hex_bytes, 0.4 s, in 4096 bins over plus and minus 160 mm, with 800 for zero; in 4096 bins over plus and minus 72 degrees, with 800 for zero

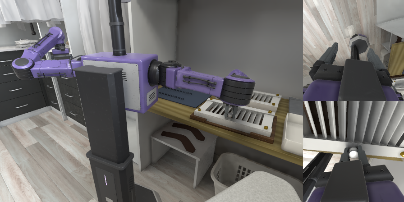R 423 454 817, -1 100 0, 94 1 -34, 28. L -597 239 1136, 0 100 0, 90 0 43, 94. Base. Camera 528, -1 40 92, 100 2 0

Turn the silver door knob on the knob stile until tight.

7F4803801802809D09FFB800800800800800800000800800800
